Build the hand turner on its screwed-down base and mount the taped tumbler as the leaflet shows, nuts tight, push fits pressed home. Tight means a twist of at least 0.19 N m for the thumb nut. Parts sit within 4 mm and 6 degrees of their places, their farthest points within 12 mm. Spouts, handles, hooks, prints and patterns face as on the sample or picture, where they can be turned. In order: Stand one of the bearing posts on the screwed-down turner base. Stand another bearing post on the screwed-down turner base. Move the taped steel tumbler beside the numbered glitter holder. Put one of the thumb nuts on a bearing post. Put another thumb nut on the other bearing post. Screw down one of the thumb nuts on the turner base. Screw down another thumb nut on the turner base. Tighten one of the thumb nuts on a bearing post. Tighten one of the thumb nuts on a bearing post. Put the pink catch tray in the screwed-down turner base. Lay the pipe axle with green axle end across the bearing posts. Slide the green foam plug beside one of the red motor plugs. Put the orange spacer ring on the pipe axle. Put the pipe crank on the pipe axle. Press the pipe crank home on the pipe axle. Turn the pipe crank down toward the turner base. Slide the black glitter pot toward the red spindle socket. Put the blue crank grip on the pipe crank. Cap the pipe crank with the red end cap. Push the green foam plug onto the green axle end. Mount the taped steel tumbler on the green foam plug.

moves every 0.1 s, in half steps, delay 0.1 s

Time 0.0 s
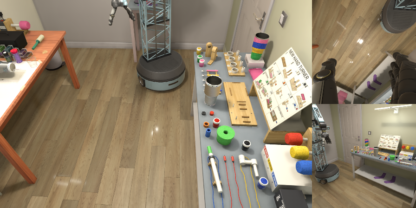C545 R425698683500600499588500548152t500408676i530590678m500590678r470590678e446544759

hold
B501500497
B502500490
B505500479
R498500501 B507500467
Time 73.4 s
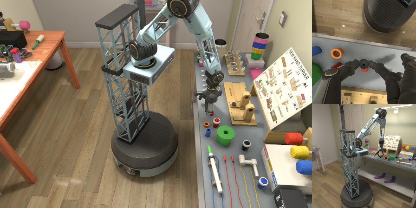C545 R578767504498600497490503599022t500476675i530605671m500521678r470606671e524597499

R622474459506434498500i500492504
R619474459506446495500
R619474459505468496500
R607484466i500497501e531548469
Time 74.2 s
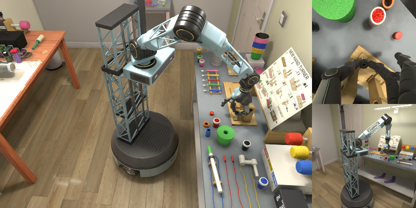C545 R616761491500600501450499586022t500476675i530594676m500521678r470606672e531614483

R499508498
hold
hold
hold
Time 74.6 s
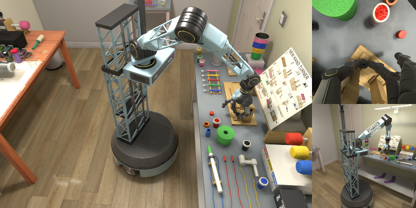C545 R616762491500600500450500586022t500476675i530594676m500521678r470606672e532615483

R497504500501500502500
R497512497504500502500
R497514497504500502500
R497514497
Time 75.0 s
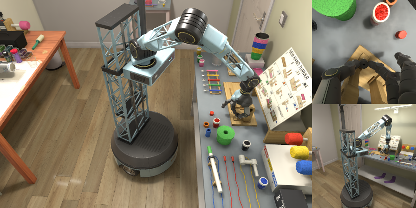C545 R616764491499600502450498586022t500476675i530594676m500521678r470606672e532617482

R500510500
R500510500
hold
R500502500
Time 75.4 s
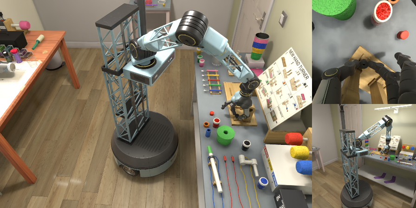C545 R616766491499600502450498586022t500476675i530594676m500521678r470606672e532618481

hold
Rt500509497m500486495
Rt500507498m500489496
R500500500501500502500t500503499m500494498r500501499
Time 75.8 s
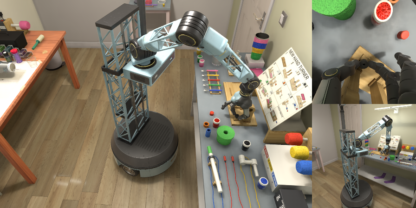C545 R616766491499600502450498586022t500476675i530594676m500521678r470606672e532618481

R500504500500500503500t500501500m500499500r500501500
R500506500t500499500m500499500
Rm500500499r500501499
Rt500499500m500500499
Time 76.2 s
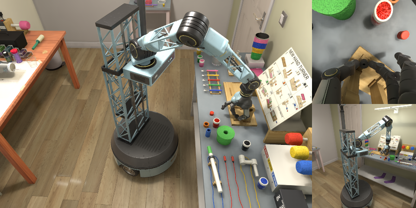C545 R616767491498600502450497586025t500474676i530594676m500523678r470605672e533619481

Rt500499500m500501500
Rt500495500i500502499m500505500r500502499
Rt500491499i500515492m500509500r500510493
Rt500493500i500520489m500507500r500513490
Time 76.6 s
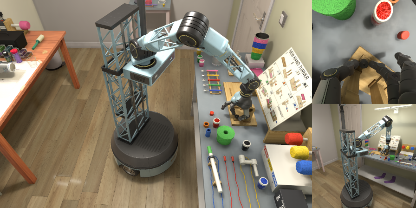C545 R616767491498600502450497586033t500470676i530598675m500527678r470608670e533619481

R500490500t500496500i500517490r500511492
R500474500i500515490r500511491
R500464500500500497500i500512491
R498464501i500509493r500504496
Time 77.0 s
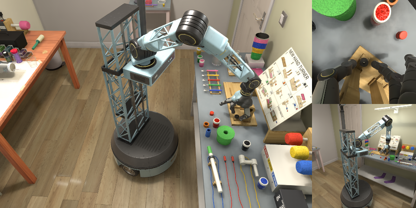C545 R616763491498600502450498586041t500467676i530619662m500531678r470621660e531616482

R500478500i500505496r500505496
R500490500
Ri500501499
Rr500501499
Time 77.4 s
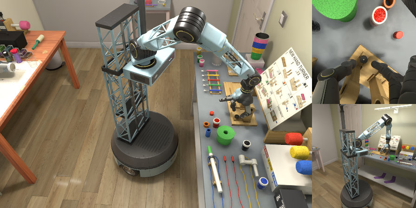C545 R616760491499600502450498586041t500467676i530624658m500531678r470625657e530614483

hold
Rt500499501m500501501r500499501
Rt500488504i500494504m500512503r500493505
Rt500468506i500483513m500531505r500482513
Rt500454503i500473517m500543502r500472518
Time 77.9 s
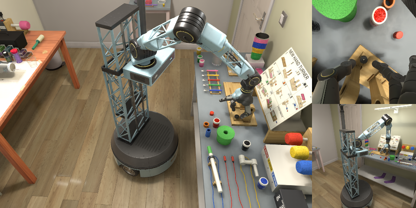C545 R616760491499600502450498586063t500457679i530618662m500543681r470618662e530614483

Rt500452497i500473516m500543498r500473516
Rt500467495i500481510
Rt500482495m500518496
Rt500490496
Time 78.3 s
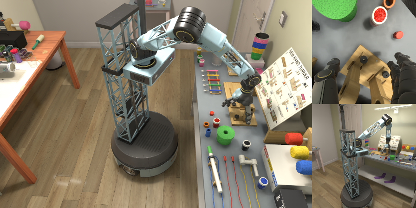C545 R616760491499600502450498586150t500412678i530592678m500585680r470592678e530614483

hold
R494496508500502500500t500497498m500502499
R471490534505508496500
R451484566509516492500
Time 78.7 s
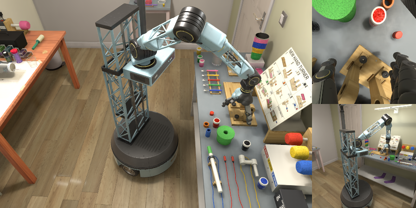C545 R614759493500600503451497587152t500408676i530591678m500590678r470591678e529612483

R436482599512526490500
R444488621514530486500
R472506632516534484500
R503522630519534485500
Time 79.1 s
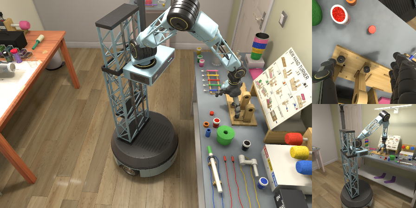C545 R604757515511599510469494595152t500407675i530591678m500590678r470591678e524601492

R530534612518530488500
R536532584512522490500
R524518545508512494500
R508506516
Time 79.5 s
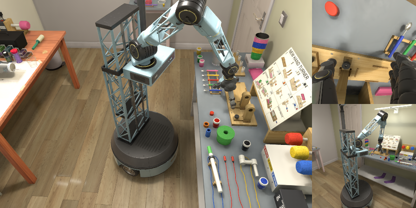C545 R610763533520597516484487598152t500407675i530591678m500590678r470591678e534601500

hold
hold
R505506506
R504512515
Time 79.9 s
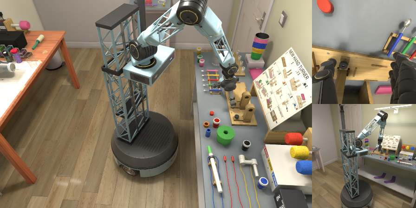C545 R611763533520596517484486598152t500407675i530591678m500590678r470591678e534602499

R493510529
R479504543
R484500552t500500501
R505500556
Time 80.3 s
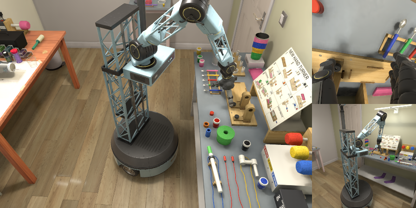C545 R608765541520596517484486598152t500406675i530591678m500590678r470591678e537600506

R531500544t500502502
R548500527t500504502
R562498503t500505502
R553504477t500501500
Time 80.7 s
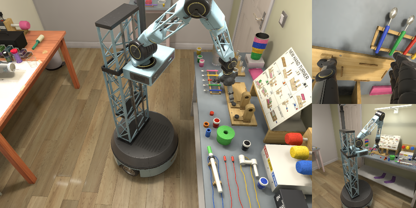C545 R616765547520597516485486598152t500409677i530591678m500590678r470591678e543602510

R531498456t500499499
R510500446t500496498
R485500445
R462500454t500493497
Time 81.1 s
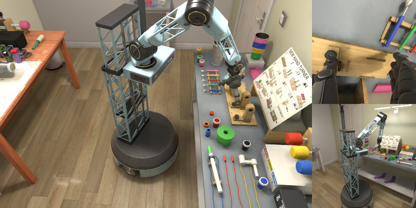C545 R620765538520596517483486598152t500410677i530591678m500590678r470591678e541605501

R445500478t500494497
R441500504
R455500530
R473500546t500501501
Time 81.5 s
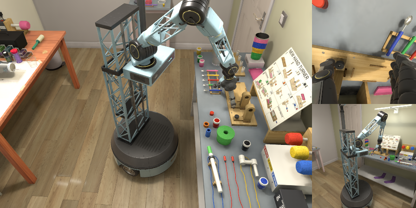C545 R609765537520596517484486598152t500404674i530591678m500590678r470591678e536601502

R498500554t500502501
R519500552t500504502
R542500535t500505503
R560500516t500507503
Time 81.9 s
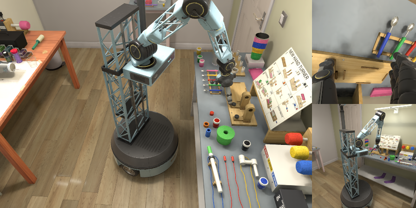C545 R610765546520597516488486598152t500406675i530591678m500590678r470591678e541599512

R564502486t500504502
R543502462
R519498448t500498499
R495500444t500495498
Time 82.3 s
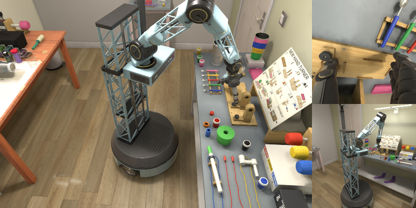C545 R620765542520597517484486598152t500413679i530591678m500590678r470591678e543605505

R469502450t500493497
R452502464t500493497
R460500483t500497498
hold
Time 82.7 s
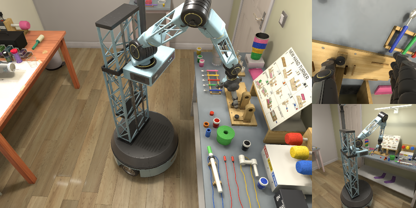C545 R614765534520596517483486598152t500405675i530591678m500590678r470591678e537604499

Rt500501500
Rt500501501
Rt500502501
R489500506
R470500517
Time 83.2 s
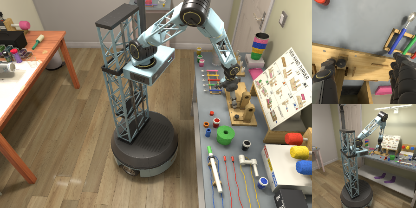C545 R614765534520596517484486598152t500406676i530591678m500590678r470591678e537604500

R463498533
R474498550
R500500554t500502501
R525502549
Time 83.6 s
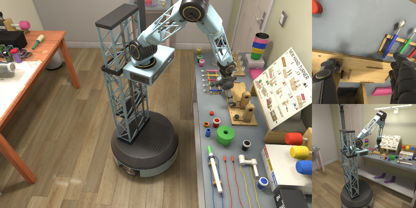C545 R608765542520596517484486598152t500406675i530591678m500590678r470591678e539600508

R544500531
R561500512t500504502
R553502482
R538500461t500499500
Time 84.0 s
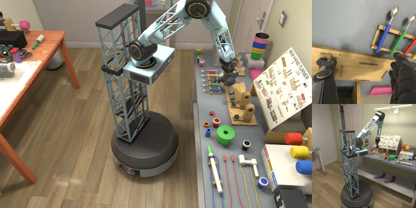C545 R616765547520597516485486598152t500409677i530591678m500590678r470591678e544603509

R516500448
R494500443t500495497
R468500451t500494497
R448502468t500494497
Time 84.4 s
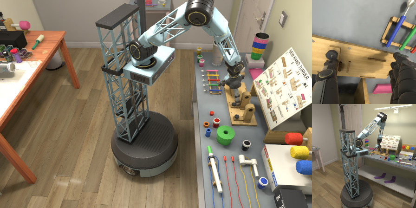C545 R620765538520596517483486598152t500410677i530591678m500590678r470591678e540606500

R441500497
R449500524
R467500542
R489500553t500501501
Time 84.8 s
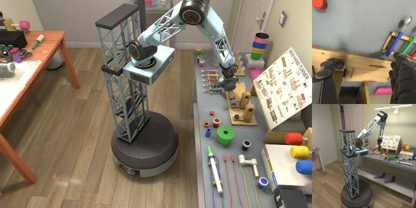C545 R609765538521596517484486598152t500404674i530591678m500590678r470591678e537601504

R514500551t500502501
R534500542t500504502
R553498521t500506502
R568498501t500507503
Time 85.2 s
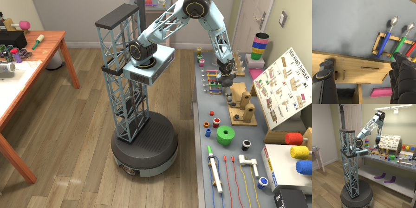C545 R610765546519597516489486598152t500404675i530591678m500590678r470591678e542600513

R557504471t500502501
R528502449t500499500
R503500443
R478502445t500494497
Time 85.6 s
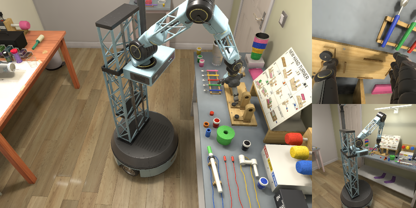C545 R620765542520597517484486598152t500413678i530591678m500590678r470591678e542605503

R456502459t500493497
R439500483t500495497
R445498512
R458500534
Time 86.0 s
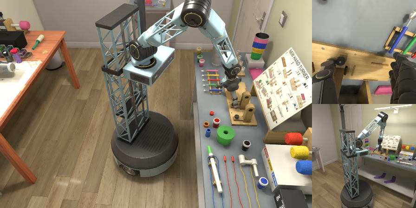C545 R612765535520596517483486598152t500405674i530591678m500590678r470591678e537603501

R476490538t500501501
R496472524
R524466498t500503502
R557480479
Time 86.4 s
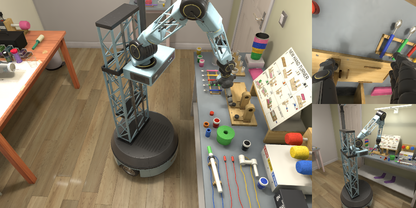C545 R609762541520596517484487598152t500405675i530591678m500590678r470591678e535599505

R568504475t500502501
R553526482
R518530490
R493522498
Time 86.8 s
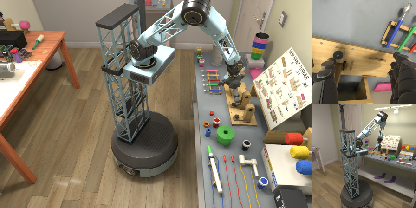C545 R619763537520597517484486598152t500407676i530591678m500590678r470591678e540606500

R476510502
R466504502
R458504503t500503501
R459502507t500506503
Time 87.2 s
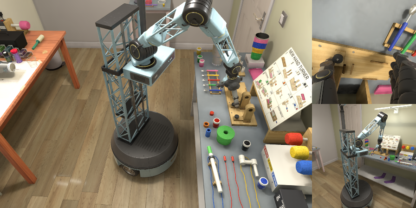C545 R615765536520596516483487598152t500401673i530591678m500590678r470591678e539604502

R468494505t500509504
R484480493t500510505
R500470484t500510505
R514466489t500507503
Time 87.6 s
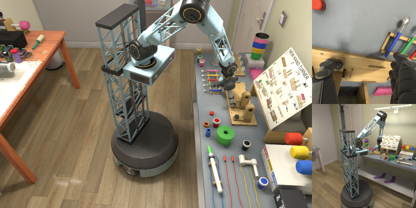C545 R610763536520596517484487598152t500407676i530591678m500590678r470591678e534601501

R527478501t500501500
R540494514t500497499
R542514517t500496498
R535530508
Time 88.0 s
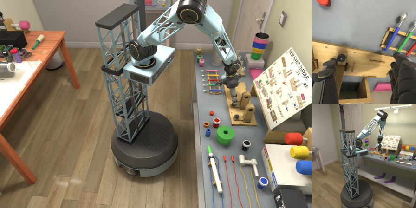C545 R616760537520596517484486598152t500409677i530591678m500590678r470591678e536603501

R514534499
R492524496
R474510500
R466502502
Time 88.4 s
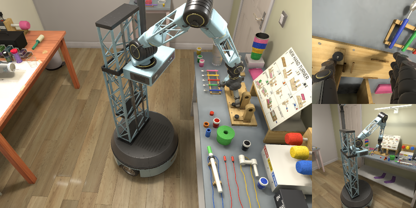C545 R619765537520596517484486598152t500406675i530591678m500590678r470591678e540605501

R460502502
R458500506t500506503
R467494504t500508504
R482482494t500510505
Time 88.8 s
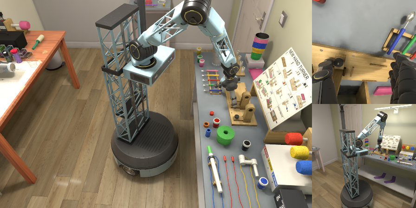C545 R612765537520596517483487598152t500401673i530591678m500590678r470591678e537602502

R495478488t500509505
R500484490t500507504
Rt500501500
Rt500498499
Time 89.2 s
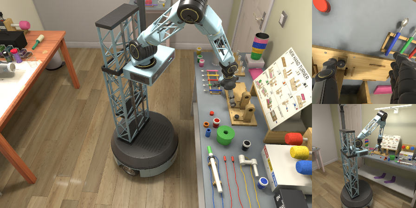C545 R610762535520596517484486598152t500410678i530591678m500590678r470591678e534601501

Rt500497498
hold
hold
R501492494
